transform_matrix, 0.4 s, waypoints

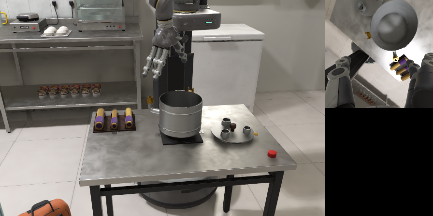R 417 -196 284, -11 16 -98, 47 -86 -19, 152, tips 0 -93 176, 30 122 160, 0 90 178, -30 121 160. Camera 1548 -587 663, -86 27 -43, 30 95 0
matrix: 0.874 0.473 -0.110 0.417 0.485 -0.860 0.156 -0.196 -0.021 -0.190 -0.982 0.284; gripper: 0.152; thumb: 0.000 -0.093 0.176; index: 0.030 0.122 0.160; middle: 0.000 0.090 0.178; ring: -0.030 0.121 0.160

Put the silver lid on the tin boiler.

matrix: 0.917 0.350 0.192 0.529 0.362 -0.931 -0.031 -0.087 0.168 0.098 -0.981 0.316; thumb: 0.000 -0.092 0.176; index: 0.030 0.125 0.156; ring: -0.030 0.125 0.156
